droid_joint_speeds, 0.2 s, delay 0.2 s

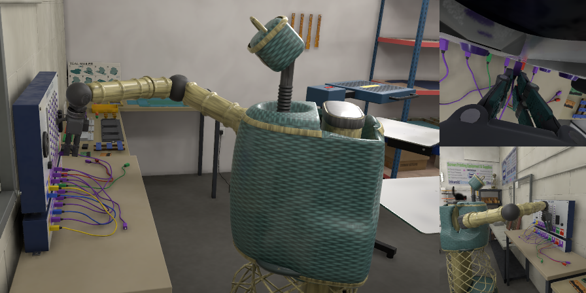R joints 105 33 85 96 -93 -92 37, 819 -101 165, 24 -14 -96, 39 -89 23, 12. Torso joints 544. Base. Camera 46 1353 694, 14 -94 -30, -99 -16 5

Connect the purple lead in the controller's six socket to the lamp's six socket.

[0.00, -0.02, -0.01, -0.02, 0.00, 0.01, -0.01, 1.00, 0.000, 0.000, 0.000, 0.00]
